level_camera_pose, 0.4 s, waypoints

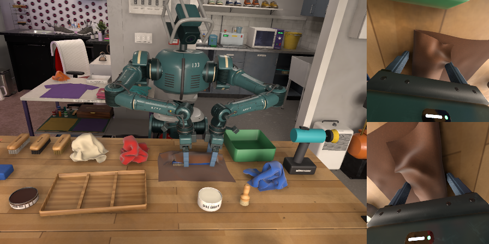R 43 587 901, 8 100 0, -3 0 100, 93. L 151 588 914, -9 100 0, 3 0 -100, 92. Base. Camera 604, 2 43 90, 100 -6 0
R511647475508600500497500600093 L538647478491600500503500400092 B500500500

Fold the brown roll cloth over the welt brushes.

R511647476508600500497500600088 L538647480491600500503500400087
